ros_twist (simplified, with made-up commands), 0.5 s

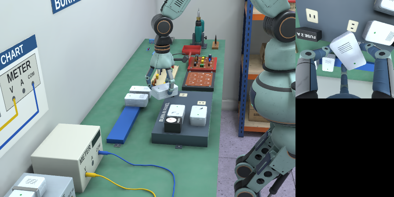R 422 165 129, 1 2 -100, 27 96 2, 69, tips 0 -40 146, 42 25 147, -35 17 146. Base. Camera 137 1471 706, 23 -88 -42, -97 -24 -5

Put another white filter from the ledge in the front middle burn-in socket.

twist: {linear: {x: -0.233, y: -0.037, z: -0.020}, angular: {x: 0.01, y: -0.03, z: 1.37}}
gripper: {position: 0.054}
thumb: {thumb_x: 0.000, thumb_y: 0.000, thumb_z: 0.000}
index: {index_x: 0.001, index_y: -0.003, index_z: 0.000}
middle: {middle_x: 0.002, middle_y: 0.002, middle_z: 0.002}
cmd_vel: {linear: {x: 0.000, y: 0.000}, angular: {z: 0.000}}
